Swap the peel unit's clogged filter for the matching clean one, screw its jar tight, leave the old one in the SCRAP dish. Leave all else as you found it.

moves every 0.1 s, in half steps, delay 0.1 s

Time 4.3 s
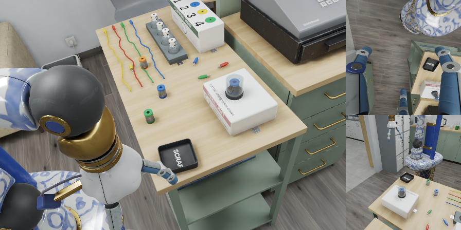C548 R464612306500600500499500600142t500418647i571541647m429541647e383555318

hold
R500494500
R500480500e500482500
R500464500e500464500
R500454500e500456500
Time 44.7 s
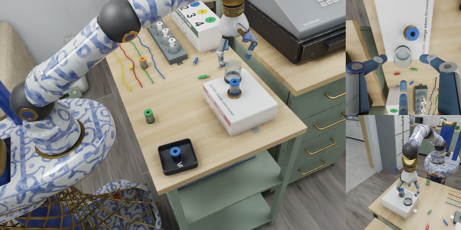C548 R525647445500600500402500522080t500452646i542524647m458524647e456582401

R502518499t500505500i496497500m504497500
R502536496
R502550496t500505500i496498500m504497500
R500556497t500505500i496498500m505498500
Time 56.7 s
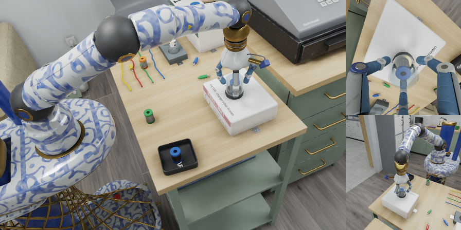C548 R524663426500600500409500459064t500460646i535520646m465520646e457583384

Rt500504500i496498500m504498500
Rt500504500i497498500m504498500
Ri497498500m504498500
Rt500504500i497498500m499500500
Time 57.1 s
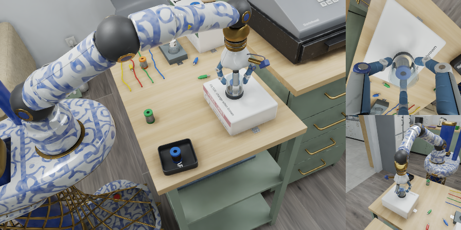C548 R524663426500600500409500459055t500466646i531518646m469518646e457583384

Rt500499500i500500501
Rt500510497i487492496m515491495
Rt500522492i473484487m530483486
R500500500500504500500t500531486i464479477m538478477
R500498500500520500500m537479478
R500498500500542500500t500529486i465480478e500498500
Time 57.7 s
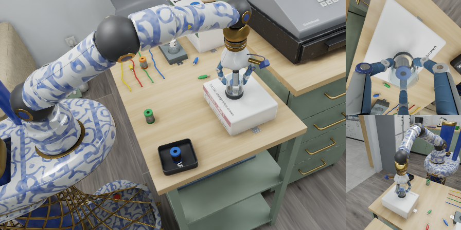C548 R524663426500600500408500461049t500469646i528516646m471517646e457583384

R500498500500570500500
R499498498499592498500t500528487i464480478m535478479
R500498500499604498500
R500498500502610499500
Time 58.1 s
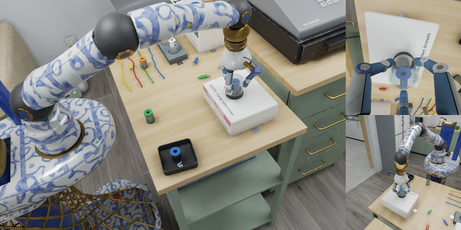C548 R524663426500600500400500510048t500469645i528516646m471518646e456581386

R500498500502610499500
R500498500500608500500
R503498500499610498500
R503498500499610498500
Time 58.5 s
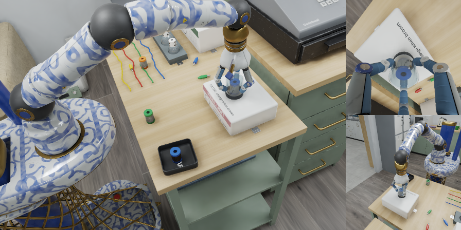C548 R524663426500600501441499581048t500469645i528516646m472518646e454578390

R503498500500610500500
R503498500500610500500
R503498500499610498500i463481478m534477479
R503498500499610498500
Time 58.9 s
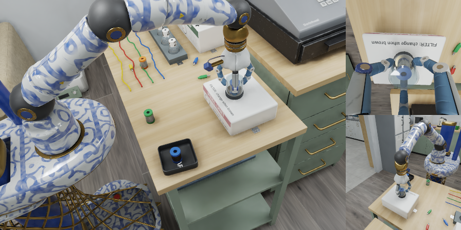C548 R524663426499600500522500598048t500469645i529515646m472518646e453576395

R503498498499610498500
R503496498499610498500
R503496498499610498500i463482478m533477480e495498516
R503496498499612498500
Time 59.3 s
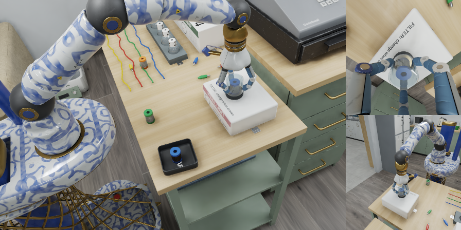C548 R524663426499600500587500549048t500469646i529515646m472517646e451575400

R503496498499610498500
R503496498499610498500
R502496496499610498500
R502496496499612498500
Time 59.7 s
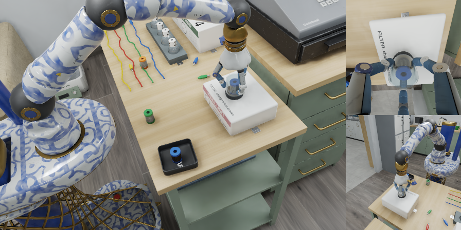C548 R524664426499600500594501467048t500468646i528515646m471516646e450575405

R502496496499612498500
R502496496499610498500
R502496496499610498500
R500496497499610498500
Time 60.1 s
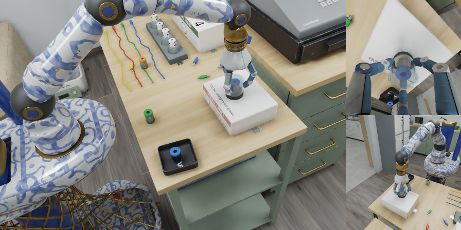C548 R524664426500600500538500407048t500468646i527515646m471516646e449575410

R500496497499610498500
R500496497500608500500
R500496497500594500500
R500496497499580498500m535478479
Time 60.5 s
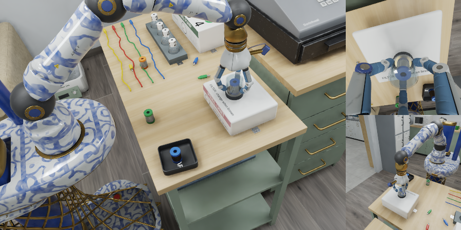C548 R524664426500600500455500411048t500469646i527516646m470516646e448576415

R499496498499564498500
R500496497500550500500
R500496497500546500500
R500494500499544498500
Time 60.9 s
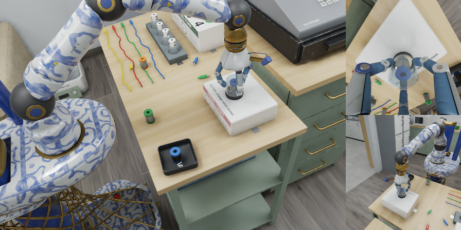C548 R524664426500600500418500443048t500469646i528515646m471517646e447577418

R500494497499542498500i462484478m532474479
R502494496500538500500i460487478m528472480
R502494493500524500500i457490477m525469480
R502494493499512498500i456492477m523466480
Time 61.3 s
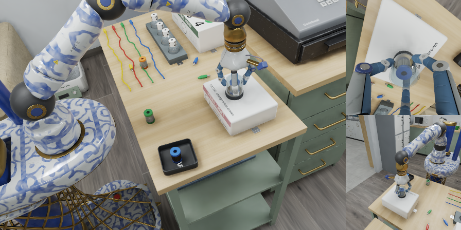C548 R524664427500600500405500469048t500469645i533509646m478522645e447577420

Ri455494477m522464480
hold
R501494494500506500500t501522491i463493483m520471485
R501494494500502500500t500508498i488497497m508492497
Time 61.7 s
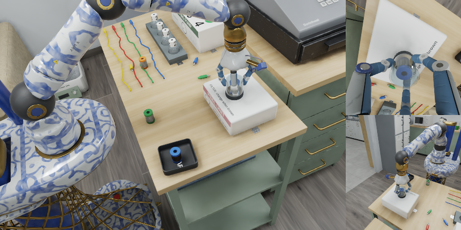C548 R524664427500600500404500471048t500469645i533509646m478523645e446577420

R502492493500496500500t500499500i501500500m500501500
R502480493500496500500t500499500i501501500m499500500
R501462494500496500500t500498500i502501500m499500500
R498442497498492501500t500498500m500499499
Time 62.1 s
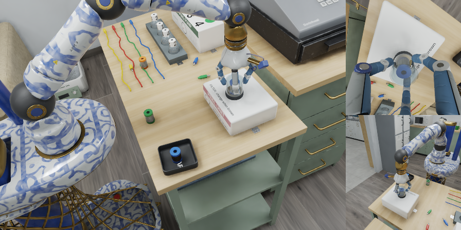C548 R524661426500600501405500468054t500467646i534509646m474526647e446577419

R499428498498488501500t500494500i504504500m496500499
R500424500500486500500t500488500i507509500m488502499
R500428500500486500500t500484500i510513500m482503500
R498444501500490500500t500482501i513514501m481504501
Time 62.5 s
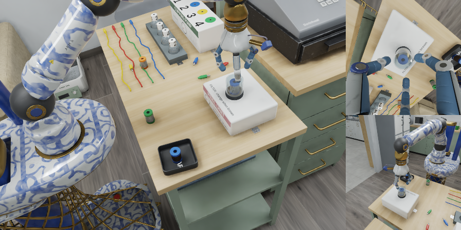C548 R524645426501600500409500459068t500458646i539515646m467526646e444573417

R498462501500492503500i510511501m486503501
R500480500t500493500
R502496499500500500500
Rm498500500
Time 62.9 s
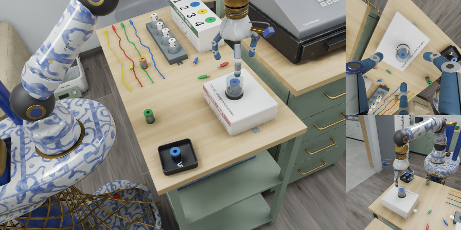C548 R524638426500600500411500455098t500443647i550528647m451529647e444572416

hold
hold
hold
hold
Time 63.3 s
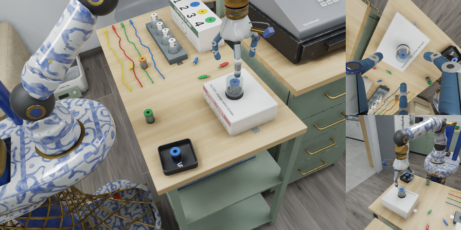C548 R524638426500600500411500455099t500442646i550528647m450529647e444571416

hold
hold
hold
hold
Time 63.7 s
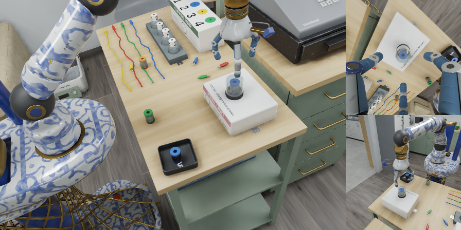C548 R524639426500600500411500455099t500442646i550528647m450529647e444571416

done
